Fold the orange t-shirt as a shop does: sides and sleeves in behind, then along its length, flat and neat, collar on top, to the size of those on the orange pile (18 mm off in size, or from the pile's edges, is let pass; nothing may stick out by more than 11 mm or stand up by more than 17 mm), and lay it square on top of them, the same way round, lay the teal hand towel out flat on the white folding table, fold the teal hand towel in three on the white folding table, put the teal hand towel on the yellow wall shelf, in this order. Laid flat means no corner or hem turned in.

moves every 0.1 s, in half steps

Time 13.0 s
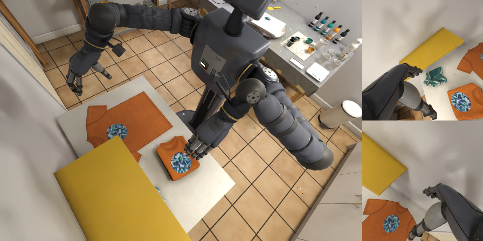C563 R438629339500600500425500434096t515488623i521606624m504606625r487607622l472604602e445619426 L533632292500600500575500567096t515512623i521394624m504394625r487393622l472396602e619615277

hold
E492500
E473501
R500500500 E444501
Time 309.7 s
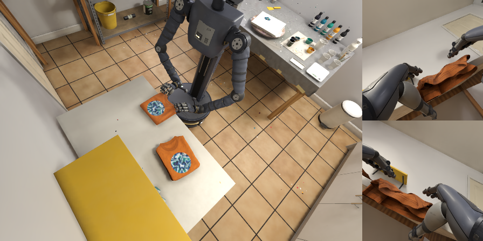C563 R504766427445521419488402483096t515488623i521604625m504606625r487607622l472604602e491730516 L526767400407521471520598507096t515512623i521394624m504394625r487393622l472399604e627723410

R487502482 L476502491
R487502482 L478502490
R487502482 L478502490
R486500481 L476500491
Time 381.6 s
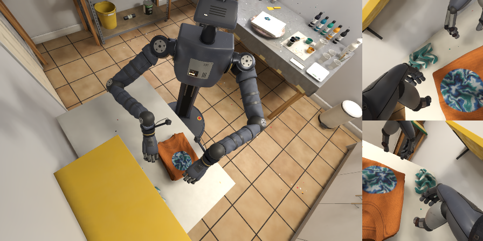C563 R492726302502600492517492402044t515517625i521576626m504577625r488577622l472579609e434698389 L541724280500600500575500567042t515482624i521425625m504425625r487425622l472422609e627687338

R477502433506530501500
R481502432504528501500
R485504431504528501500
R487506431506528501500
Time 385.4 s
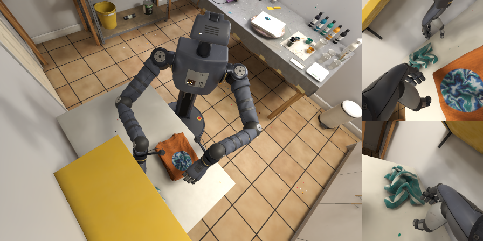C563 R479733269500597478494478403054t514512625i521581626m504582625r488583622l472585609e444713373 L541724280500600500575500566042t515482624i521425625m504425625r487425622l472422609e626698335

R476526483474480502500
R473528481474480502500
R474530475474482500500
R476530469475482495500
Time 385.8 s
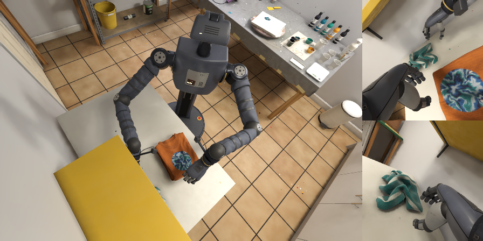C563 R474739264503591460508459409054t514512625i521581626m504582625r488583622l472585609e441717379 L541724280500600500575500566042t515482624i521425625m504425625r487425622l472422609e626698335

R481532464475482495500
R485530462475484495500
R492524471483488496500
R496514482490492497500
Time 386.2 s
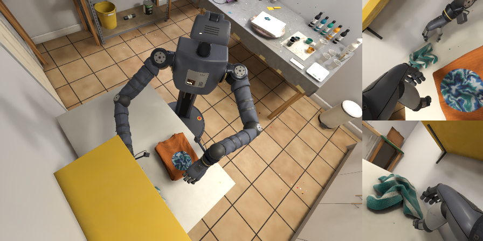C563 R471745256512584447517445418054t514512625i521581626m504582625r488583622l472585609e441716379 L541724280500600500575500567042t515482624i521425625m504425625r487425622l472422609e626698335

R500512488492494497500
R516512486492492497500e495460476
R518514485492492497500e489432467
R490512487492496499500e489422467
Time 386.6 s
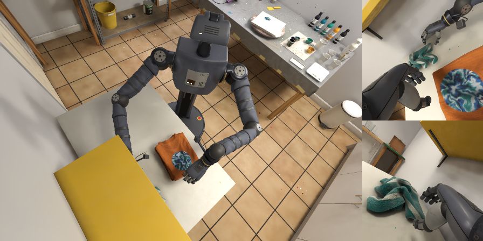C563 R473748252516580442521440423054t514512625i521581626m504582625r488583622l472585609e440707374 L541724280500600500575500567042t515482624i521425625m504425625r487425622l472422609e626698335

R478520489494498499500e504434467 L500500500
R484526484494498499500e523458465
R500524486496496501500e528484470
R505518491
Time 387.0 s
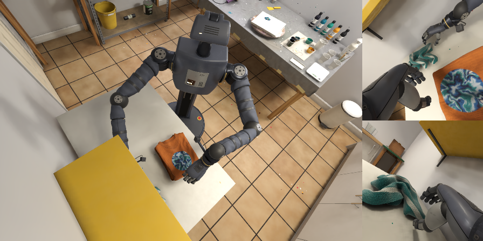C563 R470752250518577439522436426054t514512625i521581626m504582625r488583622l472585609e443698367 L541724280500600500575500566042t515482624i521425625m504425625r487425622l472422609e626698335

R504510497
hold
hold
hold
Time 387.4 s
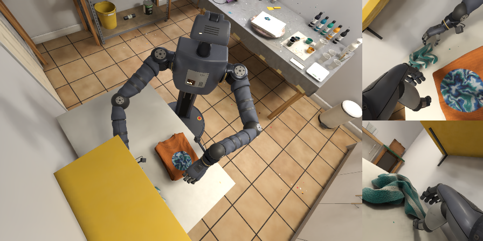C563 R470753249518577438522436426054t514512625i521581626m504582625r488583622l472585609e444698366 L541724280500600500575500566042t515482624i521425625m504425625r487425622l472422609e626698335

R502500500
hold
Rt501507500i500493500m500493500r500493500l500493500
R500496500502502500500t501512500i500488500m500488500r500488500l500488500
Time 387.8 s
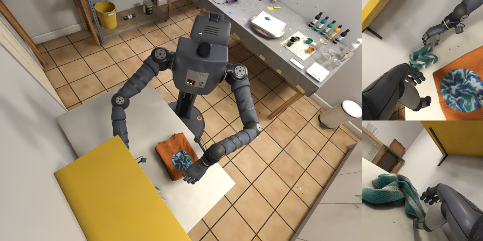C563 R470753249518577439522436426051t515514625i521580626m504580625r488581622l472583609e444698366 L541724280500600500575500566042t515482624i521425625m504425625r487425622l472422609e626698335

R502494498506506501500t500511500i500488500m500488500r500488500l500489500
R502492498510508501500t500509498i500495499m500498499
R508490499512506500500t500500499i500498500m500498500r500498500l500499500
R508490497512508502500t500506499i500495499m500497500r500499500l500498500
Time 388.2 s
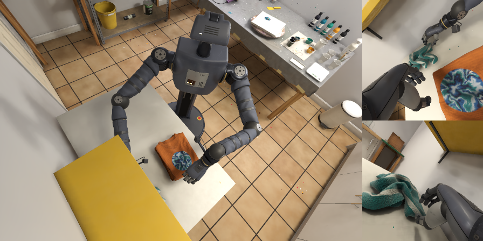C563 R471752248515581443519441421030t515525624i521569625m504571625r488569622l472572609e443700367 L541724280500600500575500566042t515482624i521425625m504425625r487425622l472422609e626698335

R503488494517512504500t501516496i499489498m500493499
R497490492521518505500t500500501i500501500m500499500
R503486490523520505500
R507490489525520505500i500506501
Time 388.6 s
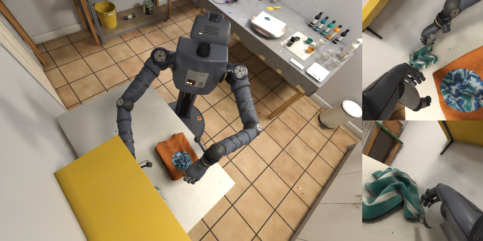C563 R472750247506590457510457410026t515527624i521568625m504568625r488569622l472571609e448710368 L541724280500600500575500567042t515482624i521425625m504425625r487425622l472422609e626698335

R508492487525520505500
R510498486525520503500
R512504484524520501500
R514512484524518501500
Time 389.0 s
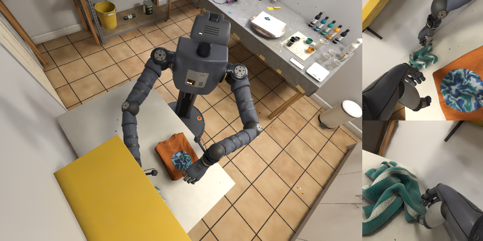C563 R474751245499597474496474403028t515525625i521568625m504568625r488569622l472571609e457705360 L541724280500600500575500566042t515482624i521425625m504425625r487425622l472422609e626698335

R512516486518516500500
R507522491514512500500
R502528498508506501500
R502528500
